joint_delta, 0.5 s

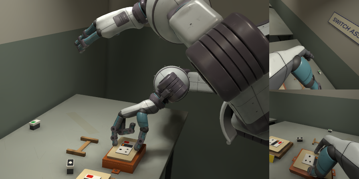R joints 119 10 -81 127 47 -86 107, 505 281 911, -9 40 -91, 97 25 2, 37, tips 23 20 153, 22 99 155, 9 55 81. L joints 43 118 31 131 87 -74 150, 614 317 1264, 72 -43 -55, -34 -90 26, 119, tips 21 14 152, 30 -130 154, 6 -130 154. Torso joints 273. Base. Camera -48 1185 1420, 49 -82 -28, -85 -53 7

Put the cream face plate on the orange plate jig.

R523503531505539485495522t498483500i500511499m500499513 L500500500501499500501500 T501
